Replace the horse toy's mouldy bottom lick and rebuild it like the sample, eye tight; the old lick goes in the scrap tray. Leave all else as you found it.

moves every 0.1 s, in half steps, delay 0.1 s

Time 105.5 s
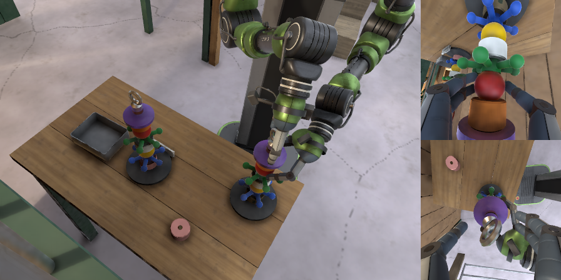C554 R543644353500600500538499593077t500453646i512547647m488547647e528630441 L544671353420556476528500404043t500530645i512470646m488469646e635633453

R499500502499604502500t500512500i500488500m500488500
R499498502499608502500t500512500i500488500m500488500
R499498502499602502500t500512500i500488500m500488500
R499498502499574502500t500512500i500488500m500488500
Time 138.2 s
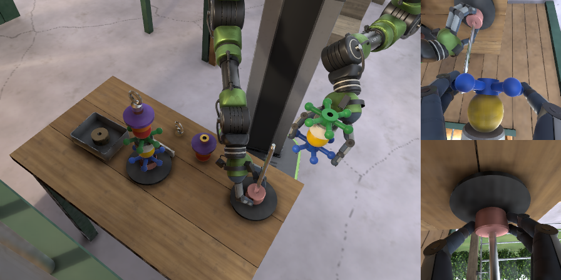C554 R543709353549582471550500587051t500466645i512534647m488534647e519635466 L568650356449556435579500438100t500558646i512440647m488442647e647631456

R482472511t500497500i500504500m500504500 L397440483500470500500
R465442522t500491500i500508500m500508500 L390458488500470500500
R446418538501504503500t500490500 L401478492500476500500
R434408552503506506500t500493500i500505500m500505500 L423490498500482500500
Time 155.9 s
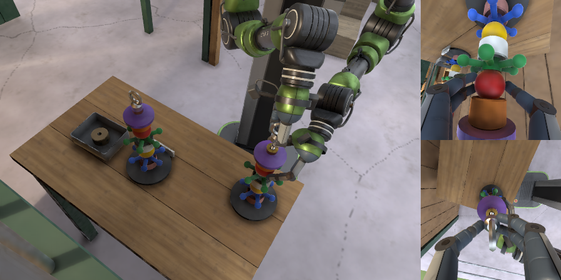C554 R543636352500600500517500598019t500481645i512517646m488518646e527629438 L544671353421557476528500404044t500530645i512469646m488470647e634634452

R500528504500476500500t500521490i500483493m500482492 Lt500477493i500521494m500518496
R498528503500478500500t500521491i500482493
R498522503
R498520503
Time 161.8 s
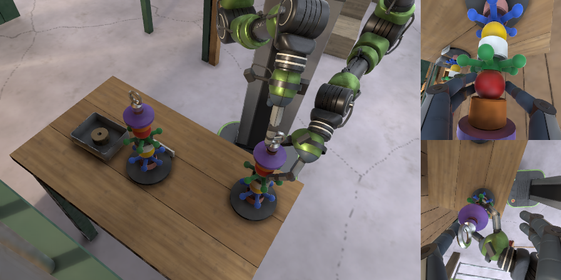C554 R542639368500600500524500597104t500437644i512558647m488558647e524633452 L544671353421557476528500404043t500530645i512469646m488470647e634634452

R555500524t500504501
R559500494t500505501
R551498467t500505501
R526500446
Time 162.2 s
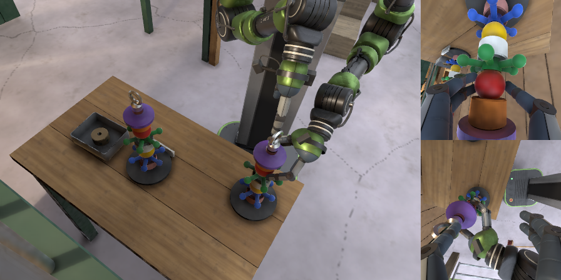C554 R549639371500600500525500597099t500441645i512558647m488558647e526633452 L544671353421557476529500404043t500530645i512469646m488470647e634634452

R499498440
R468500452
R447498472t500497500
R440498505t500496500
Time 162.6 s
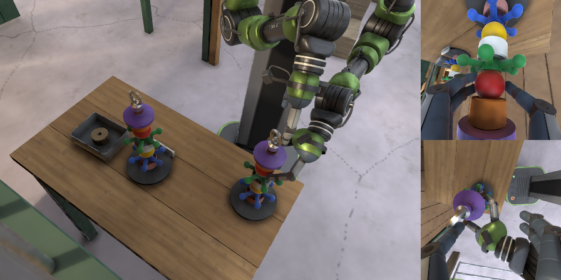C554 R550639363500600501524499597096t500445646i512558647m488558647e527632446 L544671353421557476528500404043t500530645i512469646m488470647e634634452

R446498531t500496499
R468498553t500497499
R494500563
R526500556
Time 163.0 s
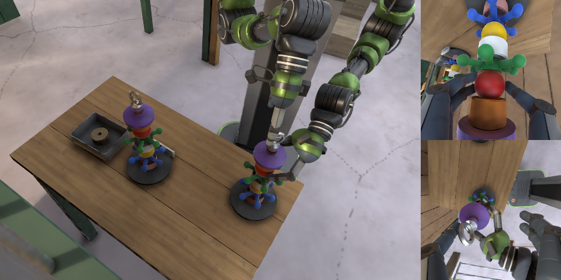C554 R542639367500600500524500597103t500438645i512558647m488558647e524633452 L544671353421557476528500404043t500530645i512469646m488470647e634634452

R547500538
R560500508t500504501
R558498478t500505501
R538498453t500504501
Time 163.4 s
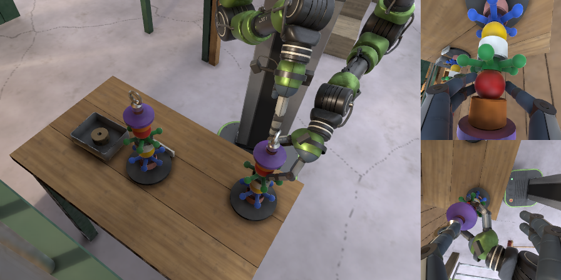C554 R547639372500600500525500597102t500438645i512558647m488558647e525634454 L544671353421557476528500404043t500530645i512469646m488470647e634634452

R513498441
R480498445
R455498461t500497499
R441500490t500496499
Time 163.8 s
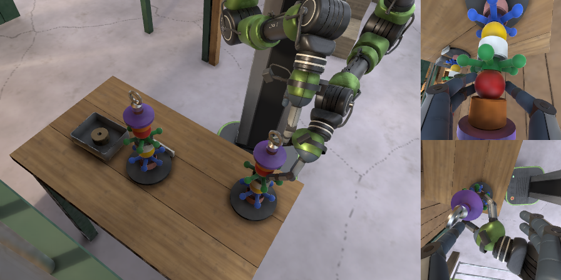C554 R551639363500600501524499597096t500445646i512558647m488558647e528632446 L544671353421557476528500404043t500530645i512469646m488470647e634634452

R439498518t500495499
R457498544
R482498561t500498500
R514500561
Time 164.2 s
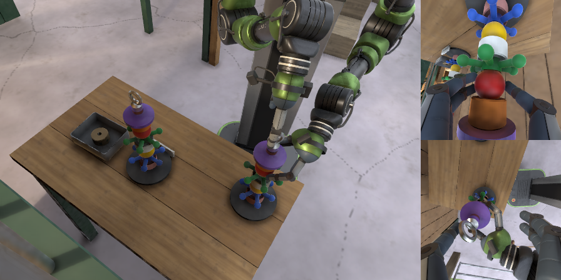C554 R542639365500600500524500597102t500438645i512558647m488558647e525633451 L544671353421557477528500404043t500530645i512469646m488470647e634634452

R539500549t500502500
R554500522t500504501
R559500492t500505501
R547498462t500505501
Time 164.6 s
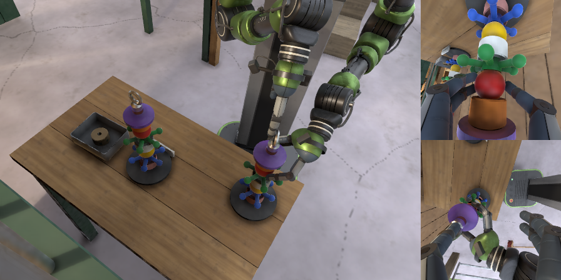C554 R547639372500600500525500597102t500439645i512558647m488558647e525633453 L544671353421557476528500404043t500530645i512469646m488470647e634634452

R527498444
R496498442
R468500452t500498499
R447500477t500496499
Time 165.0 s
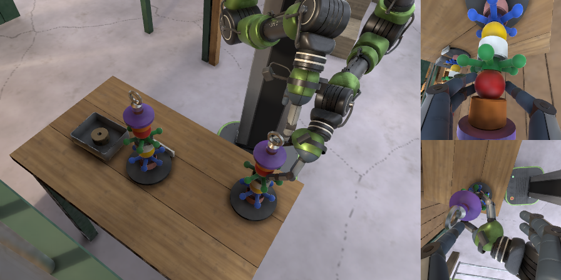C554 R551639364500600501525500597095t500445646i512558647m488558647e528632446 L544671353421557476528500404043t500530645i512469646m488470647e634634452

R438498504t500495499 Lm500518495
R449498526t500495499
R464498539t500496500
R484500541t500499500
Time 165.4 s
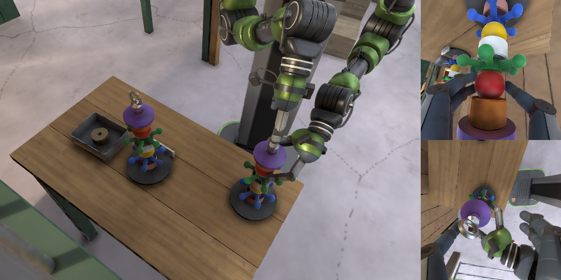C554 R543639364500600500524500597102t500439645i512558647m488558647e525633449 L544671353421557476528500404043t500530645i512469646m488470646e634634452

R497500537
R504500530t500503501
R504500521t500505501
R489500515t500507502
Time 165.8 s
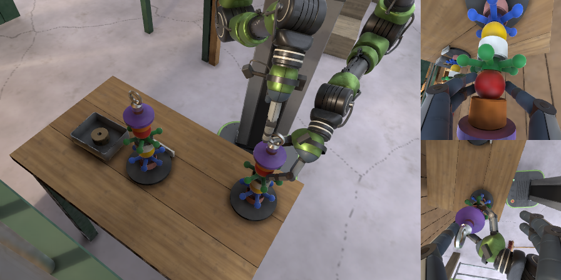C554 R542639369500600500524500597106t500435644i512558647m488558647e524634453 L544671353421557476528500404043t500530645i512469646m488470646e634634452

R475500507t500509502
R472498489t500509502
R481500464t500506501
R493510443t500500499
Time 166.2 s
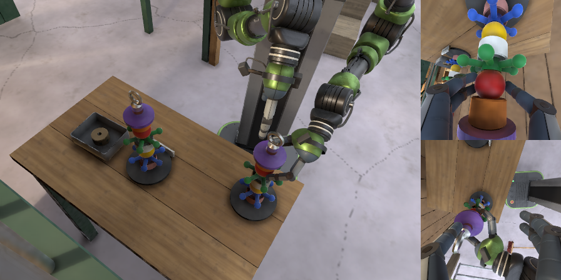C554 R539639369500600500524500597098t500443646i512558647m488558647e523633452 L544671353421557476528500404043t500530645i512469646m488471646e634634452

R501522434t500498499
R503520449
Rt500498500
R500504491
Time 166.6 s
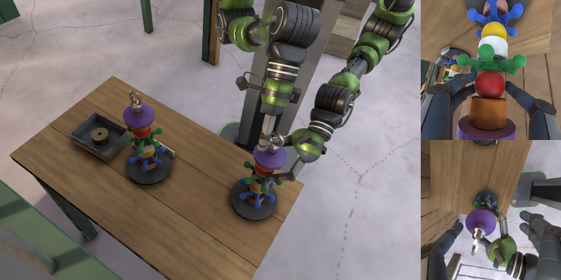C554 R539642360500600501524499597099t500442645i512558647m488558647e524632447 L544671353421557476528500404043t500530645i512469646m488470646e634634452

hold
hold
hold
R517512478t500509500i500492500m500491500
R534522457500496500500t500512500i500489500m500488500
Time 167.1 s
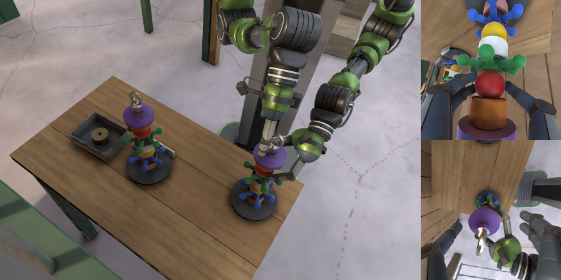C554 R539642359500600500524500597100t500441645i512557647m488558647e525632446 L544671353421557476528500404043t500530645i512469646m488470646e634634452

R535522455500476500500t500512500i500489500m500488500
R525512473500458500500t500512500i500489500m500488500
R509504492498460499500t500512500i500489500m500488500
R503498499498474499500t500512500i500488500m500488500
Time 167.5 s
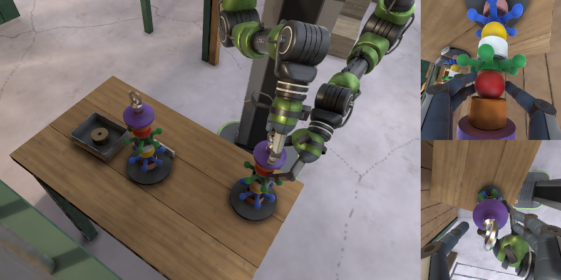C554 R543645353500600501511499599069t500456646i512543647m488543647e526631443 L544671353421557477528500404043t500530645i512469646m488470646e634634452

Rt500512500i500488500m500488500
R499498502t500512500i500488500m500488500
Rt500512500i500488500m500488500
Rt500512500i500487500m500488500
